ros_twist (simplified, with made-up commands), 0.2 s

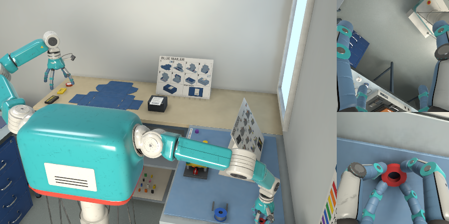R 145 -724 25, -1 0 -100, 58 82 0, 30, tips 0 -20 123, 23 0 123, 0 23 123, -20 0 123. L 415 308 486, 0 0 -100, 0 -100 0, 126, tips 0 73 123, 73 0 123, 0 -73 123, -73 0 123. Base. Camera -971 -534 1175, 85 18 -49, 20 -98 0

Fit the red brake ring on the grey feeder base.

right_twist: {linear: {x: 0.072, y: 0.069, z: 0.037}, angular: {x: 0.00, y: 0.00, z: -0.12}}
right_gripper: {position: 0.015}
right_thumb: {thumb_x: 0.000, thumb_y: 0.000, thumb_z: 0.000}
right_index: {index_x: 0.000, index_y: 0.000, index_z: 0.000}
right_middle: {middle_x: 0.000, middle_y: 0.000, middle_z: 0.000}
right_ring: {ring_x: 0.000, ring_y: 0.000, ring_z: 0.000}
left_twist: {linear: {x: 0.000, y: 0.000, z: 0.000}, angular: {x: 0.00, y: 0.00, z: 0.00}}
left_gripper: {position: 0.126}
left_thumb: {thumb_x: 0.000, thumb_y: 0.000, thumb_z: 0.000}
left_index: {index_x: 0.000, index_y: 0.000, index_z: 0.000}
left_middle: {middle_x: 0.000, middle_y: 0.000, middle_z: 0.000}
left_ring: {ring_x: 0.000, ring_y: 0.000, ring_z: 0.000}
cmd_vel: {linear: {x: 0.000, y: 0.000}, angular: {z: 0.00}}
